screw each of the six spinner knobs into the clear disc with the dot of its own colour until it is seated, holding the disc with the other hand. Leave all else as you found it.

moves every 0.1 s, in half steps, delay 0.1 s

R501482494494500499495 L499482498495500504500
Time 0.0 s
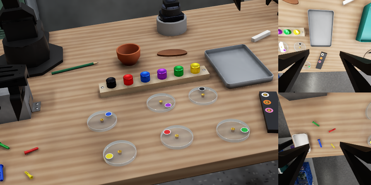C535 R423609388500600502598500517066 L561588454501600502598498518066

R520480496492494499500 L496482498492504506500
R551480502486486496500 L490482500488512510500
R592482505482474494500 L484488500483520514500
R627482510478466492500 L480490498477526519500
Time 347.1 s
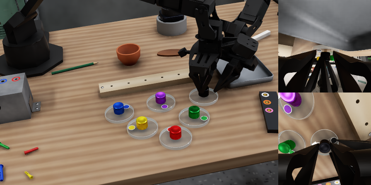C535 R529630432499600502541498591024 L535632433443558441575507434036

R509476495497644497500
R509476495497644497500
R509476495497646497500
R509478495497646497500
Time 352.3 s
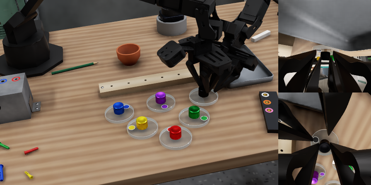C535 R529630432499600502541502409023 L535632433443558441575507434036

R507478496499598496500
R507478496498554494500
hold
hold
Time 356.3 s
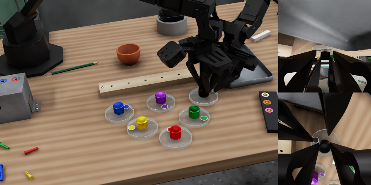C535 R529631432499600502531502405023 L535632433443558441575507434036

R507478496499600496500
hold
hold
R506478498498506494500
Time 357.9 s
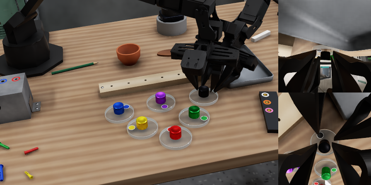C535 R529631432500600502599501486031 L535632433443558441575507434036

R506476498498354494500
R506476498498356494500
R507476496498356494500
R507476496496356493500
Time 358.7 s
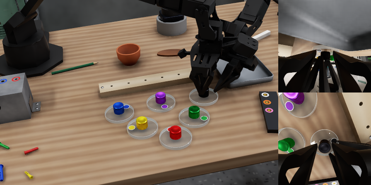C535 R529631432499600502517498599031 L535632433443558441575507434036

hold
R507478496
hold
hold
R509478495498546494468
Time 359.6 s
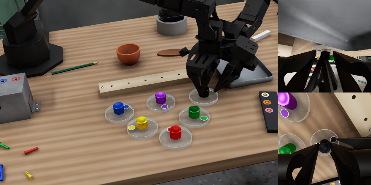C535 R529631432499600502550499587024 L535632433443558441575507434036

R507478496497644497500
R507478496497644497500
R507478496497646497500
R507478496497646497500
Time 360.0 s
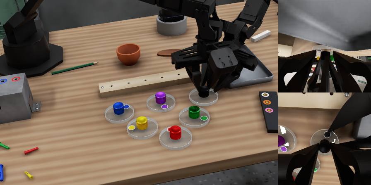C535 R529631432499600502599501511023 L535632433443558441575507434036

R507478496497644497500
R507478496499644496500
R507478496499644496500
R507478496499646496500
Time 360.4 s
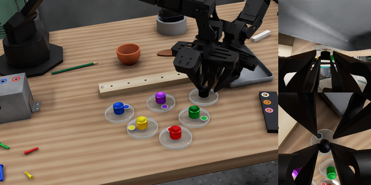C535 R529631432499600502581502442023 L535632433443558441575507434036

R507478496497646497500
R507478496497646497500
R507478496497638497500
R507478496497600497500
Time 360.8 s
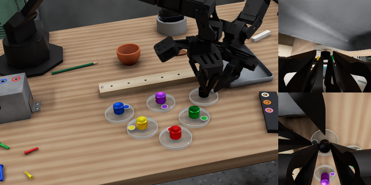C535 R529631432499600502511502401023 L535632433443558441575507434036

hold
R507478496498520494500
hold
hold
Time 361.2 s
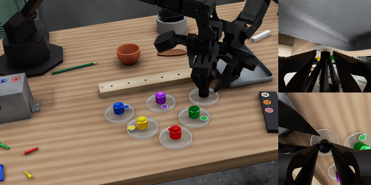C535 R529631432499600502478502402023 L535632433443558441575507434036

R507478496498452494510
R507478496496404493508
R507476496496364493500
R506476498496352493500
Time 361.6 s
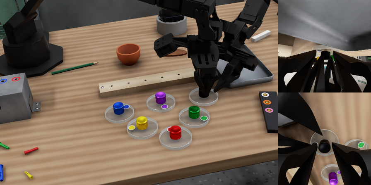C535 R529631432500600502509502400031 L535632433443558441575507434036

R506476498498350494500
R506476498498348494500
R506476498498348494500
R507476496496348493500
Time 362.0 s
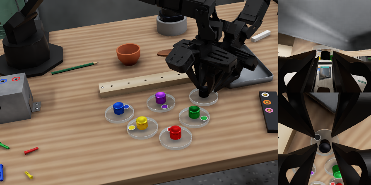C535 R529631432499600502588502452031 L535632433443558441575507434036

R509476495496350493500
R509476495496350493500
R509476495496348493500
R509476495496348493500
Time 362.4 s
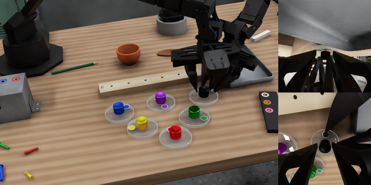C535 R529631432499600502597500526031 L535632433443558441575507434036

R509476495496348493500
R509476495496356493500
R509476495496396493500
hold
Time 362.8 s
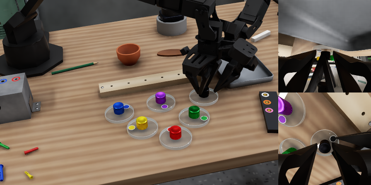C535 R529631432499600502545499590031 L535632433443558441575507434036

hold
R507476496498494494500
hold
hold
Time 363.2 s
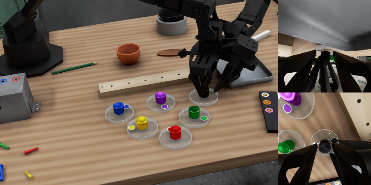C535 R529631432499600502530498595031 L535632433443558441575507434036

R507476496498534494468 L503508503502500499500
R507476496499570496500 L504514505503500497500
R506480498497600497500 L505518506
R506482498499610498500 L506520508505500496500
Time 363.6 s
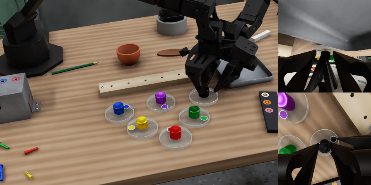C535 R529631432499600502557499582024 L535632433443558441575507434036

R504486499499610498500 L508522509
R503488497499606498500
R503490497499594498500
R503490497499580498500
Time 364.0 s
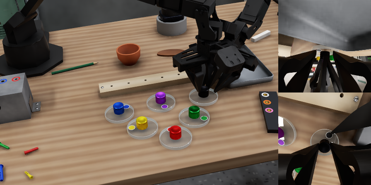C535 R529631432499600502591500541024 L536632433443557441575507434036

R504490499499554498500
hold
hold
R504490499499518498500
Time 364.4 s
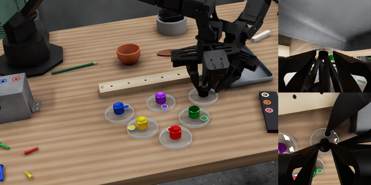C535 R529631432499600502599501514023 L536632432443557441575507435036

R504490499499530498500
R504490499499536498500
R505490496497534497500
R505490493497524497500
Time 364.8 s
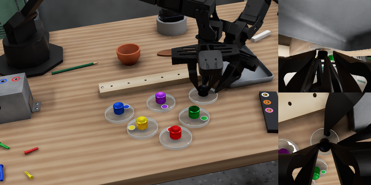C535 R529631432499600502600501500023 L536632432443557441575507435036

hold
hold
R506478492498502494512 L498496504500500500500
R509468492496500493500 L493474495495500504500
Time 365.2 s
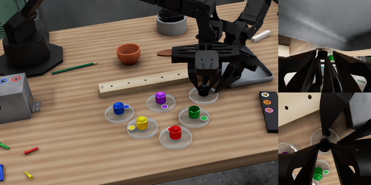C535 R529631432499600502600501493023 L536632432443557441575507435036

R509466492496498493500 L492468494494500505500
hold
hold
hold
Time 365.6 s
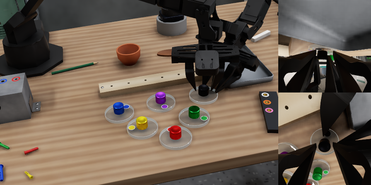C535 R529631432499600502600501494035 L536632432444557440576507435036

hold
R509442492494500489504 L497458500494500505494
R502420490493498485500 L504446505495500507500
R478398482489490480500 L513434510494498508500
R446386472485480479500 L519424513
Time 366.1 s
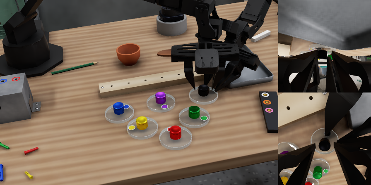C535 R528629432500600502600500495039 L537631433444557440576507435030

R410394460481472477500 L524416514495498507500
R384408453477468475500 L526410512497498505500
R371418450473466473500 L529402510500496503500
R368422453467466473500 L532398507
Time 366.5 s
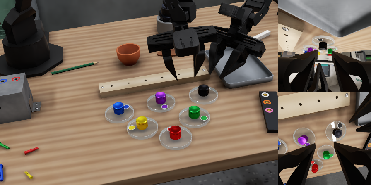C535 R515618428509599495599491512039 L540623436443557440576508435030

R369424454463468474500 L532396507501496502500
R371426456457468473500 L530396509
R371428456453470477500 L528390506500496503500
R371428456448474478500 L530386502
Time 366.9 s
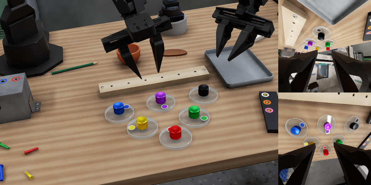C535 R495610421523595481593484533039 L544611438445559441577509437030

R371430456444478482500 L532390507501494502500
R372434458440480484500 L537402511504494499500
R379450460444484492500 L545430517509494492500
R390468464449488498500 L551458521514494489500
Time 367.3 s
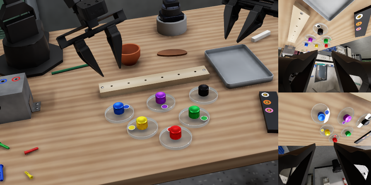C535 R472602414535583457585490551039 L551601442449565444579509439030

R411484470460492502500 L546474519514494489500
R433490478468494503500 L538480515511494491500
R457488486 L525478508
hold
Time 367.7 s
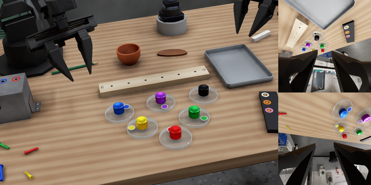C535 R461602411535576446583501556039 L556601445455573449581509442030

hold
R497482497493500498500
hold
R499482496 L505474496495498504500
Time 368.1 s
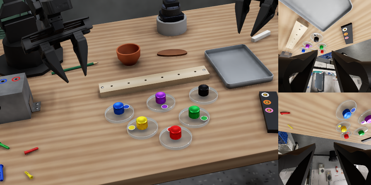C535 R459602411535575445583503556039 L557601445456574449581508442030

hold
hold
R500482497495500497526 L505474496495498504536
hold
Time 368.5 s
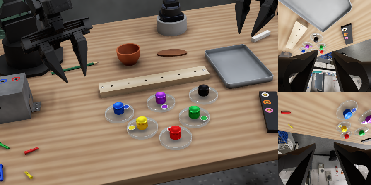C535 R459602410535575444583503556046 L557601445456574449581508442033

hold
hold
hold
hold
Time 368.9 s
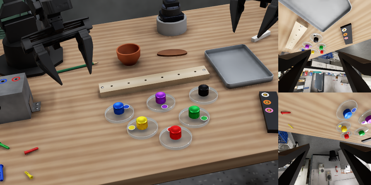C535 R459602411535575444583503556065 L557602445456574449581508442064

hold
hold
hold
hold
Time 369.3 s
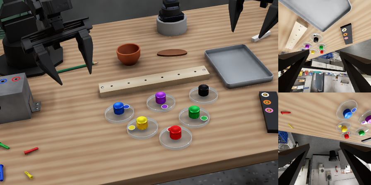C535 R459602411535575444583503556065 L557602445456574449581508442066

hold
hold
hold
hold
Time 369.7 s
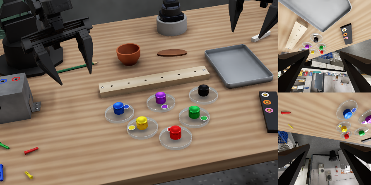C535 R459602411535575444583503556065 L557602445456574449581508442066

done
